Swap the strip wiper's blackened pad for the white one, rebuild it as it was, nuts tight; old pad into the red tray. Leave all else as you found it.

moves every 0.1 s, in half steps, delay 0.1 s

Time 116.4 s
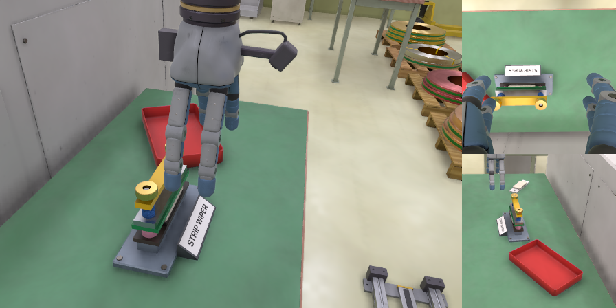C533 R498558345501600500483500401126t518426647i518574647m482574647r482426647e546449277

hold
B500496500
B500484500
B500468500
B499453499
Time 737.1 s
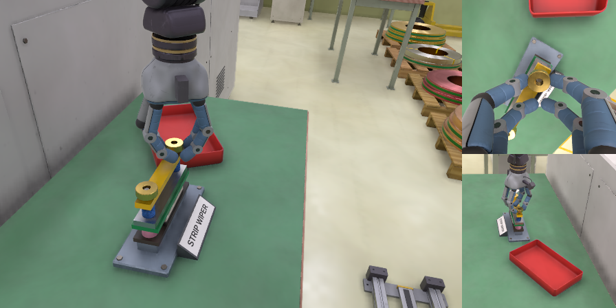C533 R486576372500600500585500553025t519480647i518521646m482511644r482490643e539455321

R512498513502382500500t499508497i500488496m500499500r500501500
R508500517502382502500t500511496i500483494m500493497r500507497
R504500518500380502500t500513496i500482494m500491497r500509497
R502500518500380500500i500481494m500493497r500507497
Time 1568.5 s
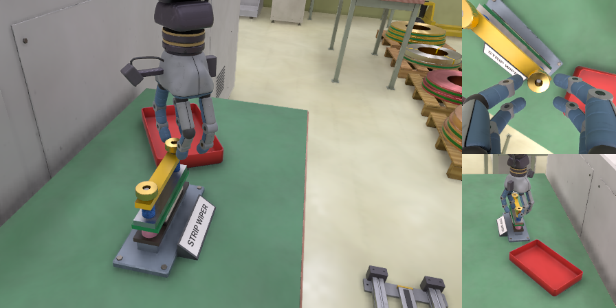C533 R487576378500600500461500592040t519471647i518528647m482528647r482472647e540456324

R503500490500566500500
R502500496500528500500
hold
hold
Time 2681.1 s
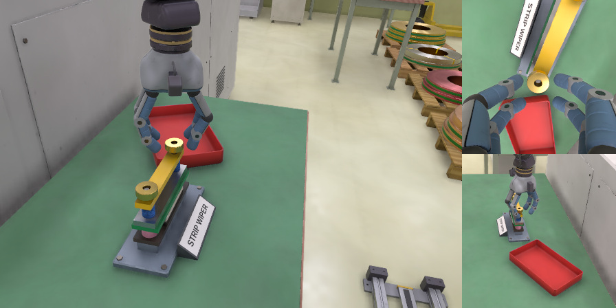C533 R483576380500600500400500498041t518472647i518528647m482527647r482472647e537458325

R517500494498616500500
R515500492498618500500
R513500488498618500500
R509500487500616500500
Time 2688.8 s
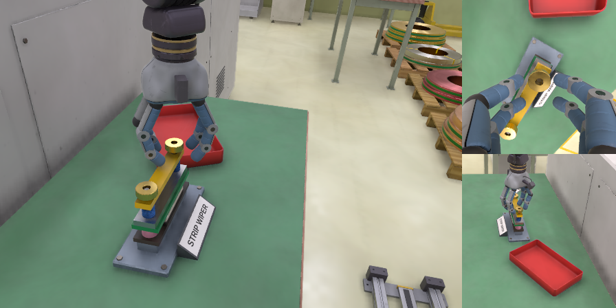C533 R484576371500600500599500513040t519472647i518528647m482528646r482472647e538455321

R484500504498616500500
R486500504500592498500
R494500503500548500500
R498500500500514500500
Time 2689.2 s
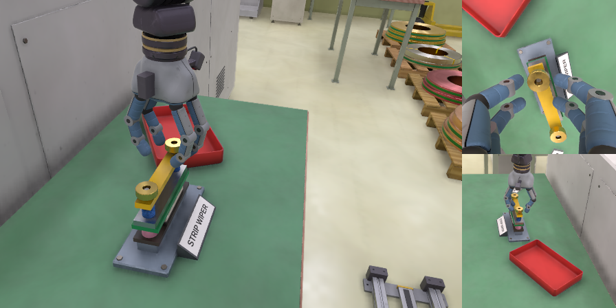C533 R481576372500600500584500446040t519472647i518528647m482528646r482472647e537456321

hold
hold
Rt500504500i500496500m500497500r500504500
Rt500506500i500495500m500495500r500505500
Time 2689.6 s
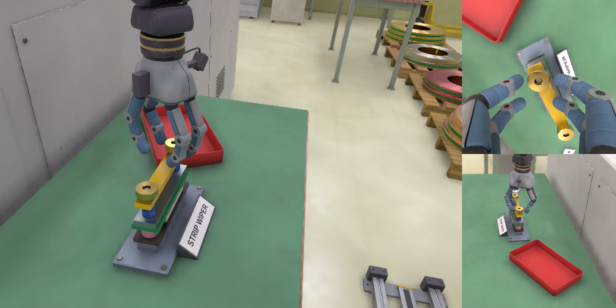C533 R481576372500600500583500444038t519473647i518527647m482527646r482473647e537456322

Rt500506500i500495500r500505500
Rt500506500i500495500m500495500r500505500
Ri500495500m500495500r500505500
Rt500501500i500495500m500495500r500505500
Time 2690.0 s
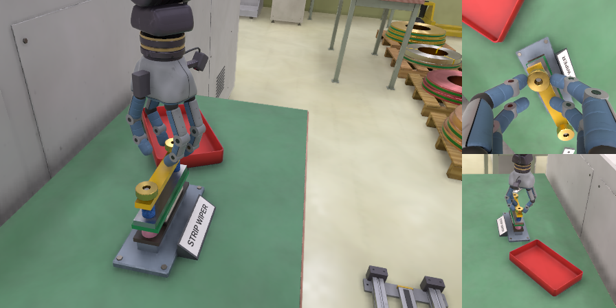C533 R481576372500600500583500445027t519479647i518522647m482521646r482479647e537456322

Rt500505498i500494498m500496498r500505498
Rt500510496i500488495m500491496r500509496
Rt500514494i500483493m500487494r500514494
Rt500513495i500484494m500489496r500511496
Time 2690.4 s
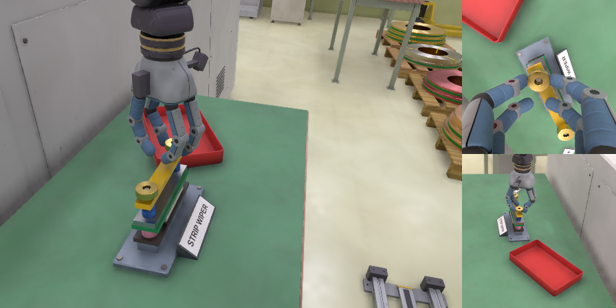C533 R481576372500600500583500445024t519480647i518520646m482513643r482488643e537456322

R502500500500494500500t500513496i500483494m500492498r500508498
R502500498500486500500m500497500r500503500
R504500498500470500500
R508500497500450500500t500512496i500484495m500499500r500501500
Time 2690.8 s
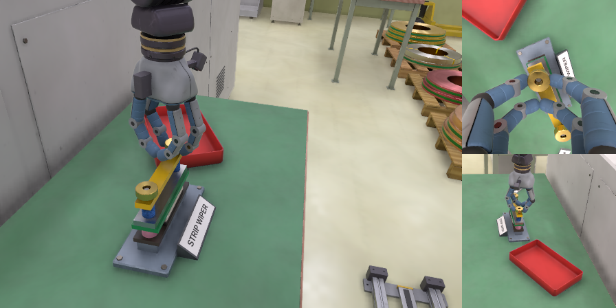C533 R481576372500600500587500450024t519480647i518520646m482507642r482493642e537456321

R512500497500426500500t499510497i500487496m500502501r500498501
R516500496502402500500t499508497i500490497m500504501r500496501
R516500500502388500500t499507498i500491498m500506502r500494502
R519500504500382500500t499506498i500493498m500506502r500494502
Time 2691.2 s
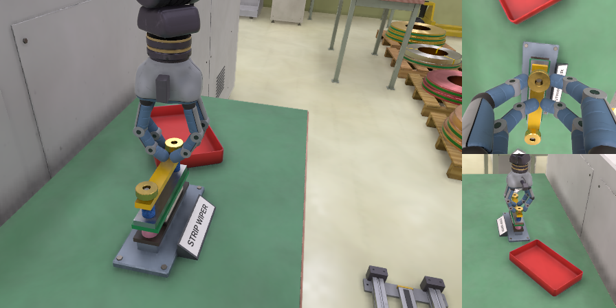C533 R484576371500600500599500514024t519480647i518521647m482510643r482490643e539455321

R517500508500382500500
R515498510500380500500t499507498i500490497m500501500r500499500
R512498513502380500500t500509497i500488496m500497499r500503499
R508500515502382502500t500510497i500486495m500495498r500505498
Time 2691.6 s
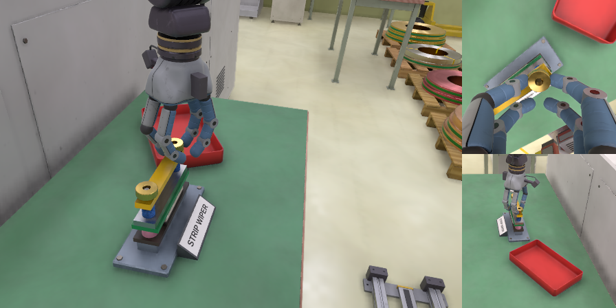C533 R487576373500600500556500583025t519480647i518521647m482513644r482487644e540455321

R506500515500382502500t500509497i500488496m500497499r500503499
R502500518500382500500t499506498i500490497m500501500r500499500
R498500518502380500500t499506498
R498500518502380500500m500502501
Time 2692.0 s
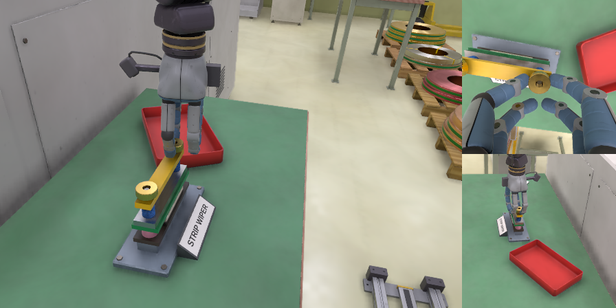C533 R487576377500600500478500597025t519481647i518521647m482512643r482489643e540455323

R492500515500382500500i500491497m500502501r500497501
R489500513500382500500r500498501
R487500512502380500500t499506498i501492498m500502501
R485500508502380500500t499505498i501494498m500503501r500497501
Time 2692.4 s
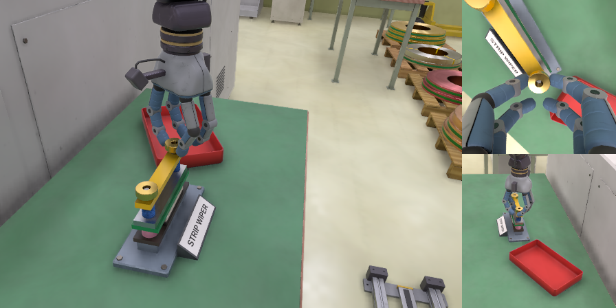C533 R486576379500600500419500558024t519480647i518521646m482513644r482487644e539457325

R483498506502382500500t499506498i501492498m500501500r500499500
R482500500500382500500t500505498i501493498m500502500r500498500
R482500500502382502500t500506498i501492498m500499500r500501500
R481500496500382502500t500508497i500490497m500497499r500503499
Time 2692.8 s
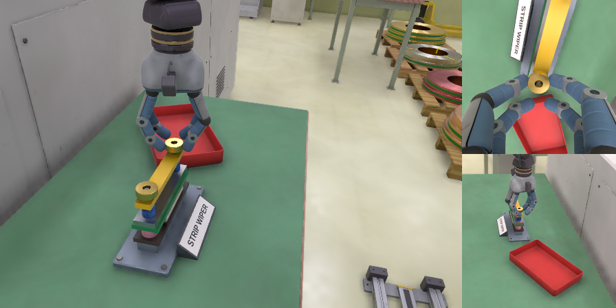C533 R482576380500600500405500470025t519480647i518521646m482515645r482485645e536458326

R485498490500380500500t500507498i500492498m500499500r500501500
R484500488502380500500t499508497i501491497m500498499r500502499
R488500483502382502500t499507498i501493498m500501500r500499500
R490500485502382502500t499508498i501492498m500499500r500501500
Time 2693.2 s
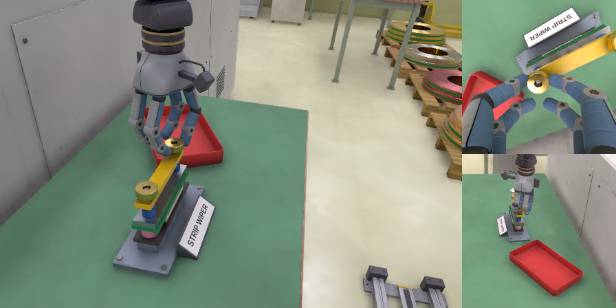C533 R479576378500600500458500409025t519479647i518520646m482513644r482487644e535458325

R496500482500382500500t499509497i501491497m500498499r500502499
R500500482500382500500t499508498i501492498m500499500r500501500
R502500482500394500500t500509497i501490497m500499500r500501500
R504500485502414500500t500508498i501492498m500501501r500499501
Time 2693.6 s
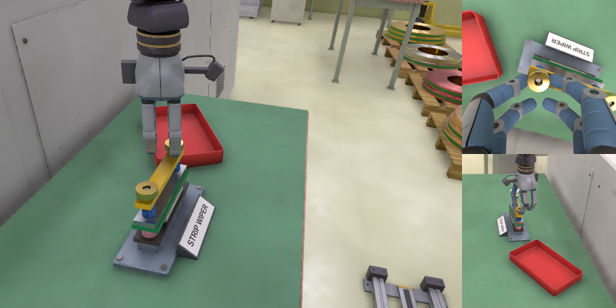C533 R479576375500600500528500404025t519479647i518520647m482512644r482488644e535458324

R505500491500444500500i501492497
R504500496500474500500i501492497
Ri501491497m500500499r500501499
Ri501491497m500499499
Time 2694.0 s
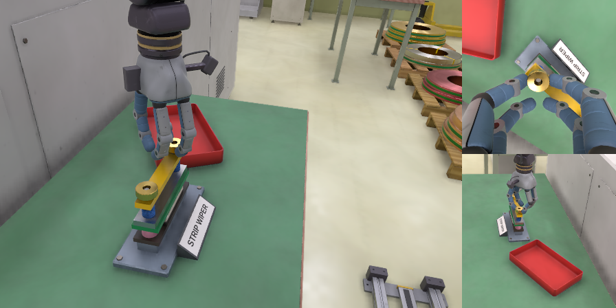C533 R480576373500600500558500419025t519479647i518520646m482513644r482488644e536457322

Rt499509497i501491497
R500500500500504500500t500504499i500496499
R498500500500510500500t501500500i500500501m500501501r500499501
R498500502500522500500t500499500i500501500r500498501
R496500504498536500500m500502501
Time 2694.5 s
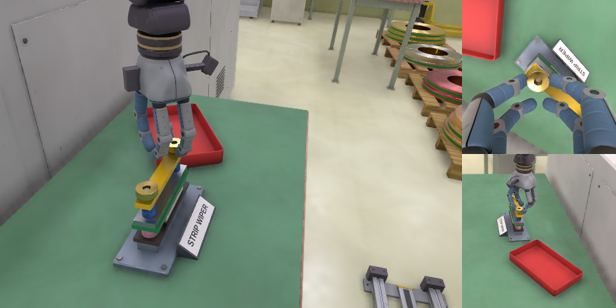C533 R480576373500600500556500417026t519479647i518520647m482512644r482489644e536457322

R497500508498558500500t499499499i500501499m500502500r500498500
R497500512500586500500t500499500i500502500m500502500r500497500
R500500516500604500500t500496500i500505500m500506501r500494501
R500500518500610500500t500493499i500508500m500511501r500488501
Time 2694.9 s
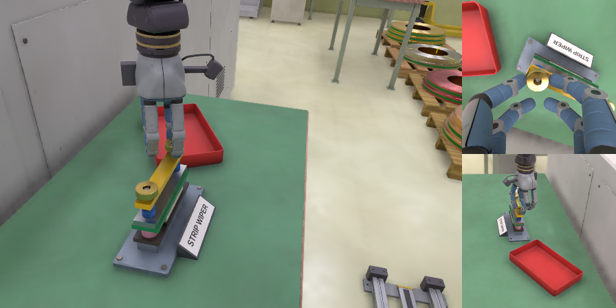C533 R479576375500600500510500401030t519476647i518522646m482515644r482486644e535458324

R504500518498612500500t500495499i500506500m500511501r500488501
R506500515498612500500t500498499i500503500m500509501r500491501
R510500513498612500500m500505501r500495501
R513500511500612500500
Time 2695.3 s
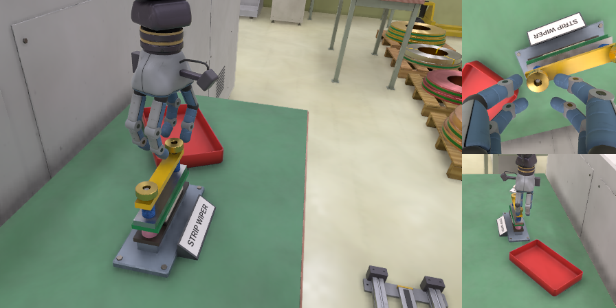C533 R480576379500600500437500422041t519471646i518528646m482526646r482474646e536458325

R515500510500612498500
R517500506498612498500
R516502502498612500500
R518500498500612500500
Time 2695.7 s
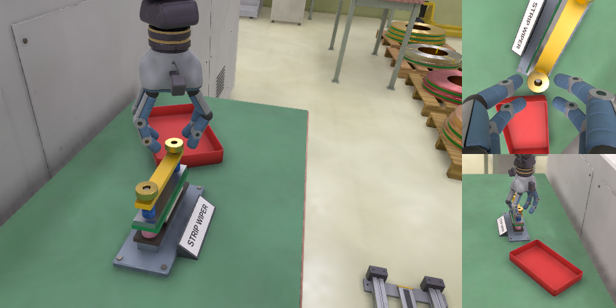C533 R482576380500600500402500480041t519471646i518528646m482527646r482473646e537458326

R516500496500612500500
R515500494500612500500
R513500490498612500500
R511500489498612500500
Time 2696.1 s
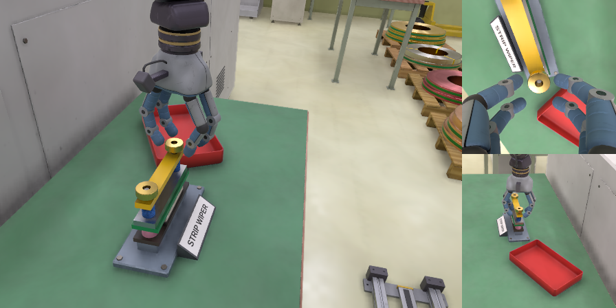C533 R486576379500600500422500563041t519471646i518528646m482527646r482473646e539456325

R507500489500588500500
R503500494500546500500
hold
hold
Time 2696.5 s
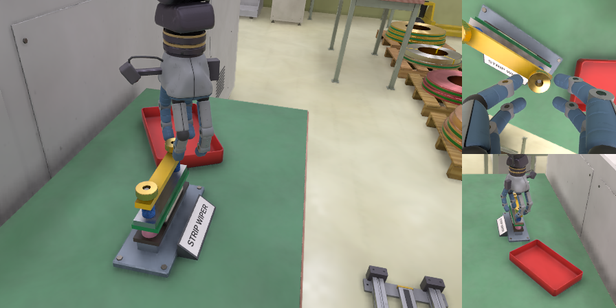C533 R487576377500600500461500592041t519471646i518528646m482527646r482473646e540456324

hold
Rt500503500i500497500m500497500r500503500
Rt500506500i500493500m500496500r500504500
Rt500509500i500490500m500496500
Rt500504500i500495500m500496500r500504500
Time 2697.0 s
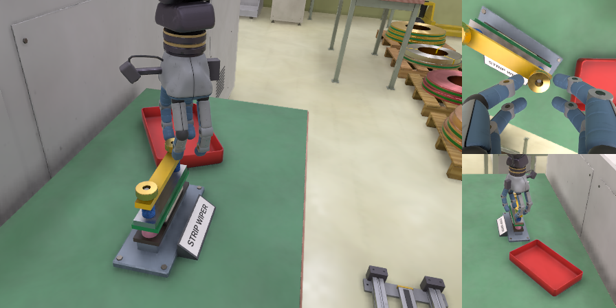C533 R487576377500600500461500592033t519475646i518525646m482525646r482475646e540456324

Rt499504500i500495500m500496500r500504500
Rt499499500i500501500m500496500r500504500
Rm500496500r500504500
Rt500504499i500493498m500496499r500504499
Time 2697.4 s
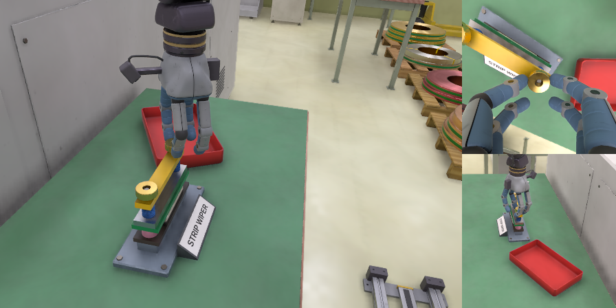C533 R487576378500600500461500592027t518478647i518522647m482521646r482479646e540456324

Rt500509498i500486496m500490497r500509497
Rr500509497
R500500500500496500500t500508498i500487496
R500500502500486500500t500509497i500486495m500496498r500504498
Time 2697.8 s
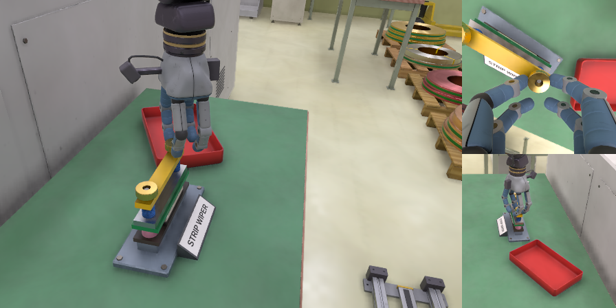C533 R487576377500600500461500592025t518480646i518521647m482512644r482488644e540456324

R498500504500468500500m500497499r500503499
R497500506500450500500i500485495
R493500509502426500500t500507498i500488497m500501501r500499501
R489500509502404500500t500508497i500487496m500500501r500500501
